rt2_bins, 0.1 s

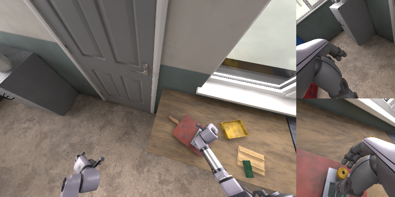R 280 -487 61, 0 1 -100, 32 -95 -1, 41, tips 15 18 124, 23 75 126, 5 75 125, -11 40 66, -27 38 59. L 293 325 179, 13 2 -99, -61 -79 -9, 96, tips 15 12 123, 26 -105 124, 5 -106 125, -16 -106 122, -40 -102 103. Base. Head -15 63. Camera 221 -16 952, 44 -12 -89, -26 -97 0

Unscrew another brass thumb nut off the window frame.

0 128 128 128 129 129 86 144 128 128 128 128 128 128 128 128 128 128 128 128 128 128 128 128 128 128 128 128 128 0 128 128 128 128 128 128 128 128 128 128 128 128 128 128 128 128 128 128 128 128
